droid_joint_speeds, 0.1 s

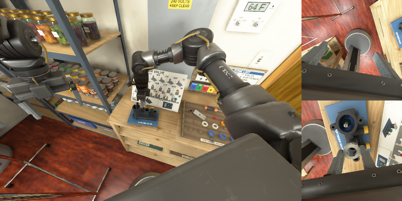R joints 101 14 -114 89 -69 11 104, 553 -132 1015, -1 0 -100, 88 -48 -1, 38. L joints 150 13 -139 116 -46 46 -165, 436 196 1245, -10 11 -99, 25 -96 -13, 110. Torso joints 830. Head -20 48. Camera 125 -27 1524, 63 -23 -74, -34 -94 0

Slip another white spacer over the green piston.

[-0.05, -0.25, 0.00, -0.38, -0.01, 0.10, -0.11, 0.70, -0.01, -0.01, 0.00, -0.01, 0.00, 0.00, 0.00, 0.00, 0.000, 0.00, 0.00]
